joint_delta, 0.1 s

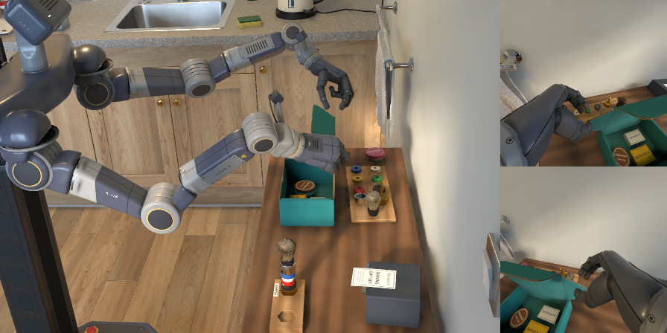R joints -2 69 4 57 26 -77 19, 723 -69 223, 11 62 -78, 99 -4 11, 26, tips 15 27 124, 24 68 125, 6 68 125, -10 41 66, -21 39 59. L joints 27 86 -35 24 78 -73 0, 739 266 211, 1 -65 -76, -100 0 -1, 25, tips 15 -27 124, 24 -67 125, 6 -67 125, -10 -40 66, -22 -39 59. Torso joints 501. Base. Camera 750 -1476 1000, -13 86 -49, 99 11 -7

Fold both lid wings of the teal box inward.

R517538513408516496488501t500500500i500500500m500500500r500500499l500500500 L502497498507496503508499t500500500i500500500m500500500r500500500l500500500 B500500500
